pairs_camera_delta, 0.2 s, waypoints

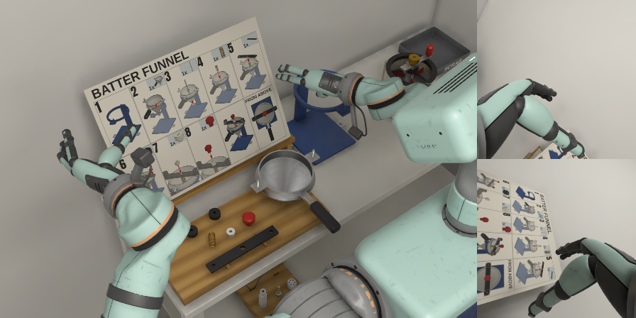R 130 -158 1335, -36 -9 93, -84 -39 -37, 81, tips 13 -10 103, 20 89 104, 5 90 105. L -204 -37 938, 0 -72 70, 99 -10 -11, 81, tips 13 10 103, 18 -89 104, 3 -89 105. Base. Camera 1230, -1 -66 -75

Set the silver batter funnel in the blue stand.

R: position x=+1 y=+64 z=+8 rotation rx=-21.8 ry=+3.8 rz=+2.3 thumb thumb_x=+0 thumb_y=+0 thumb_z=+0 | L: position x=+0 y=+0 z=+0 rotation rx=-0.1 ry=+0.0 rz=+0.0 | base forward=+0 left=+0 turn_left=+0.0
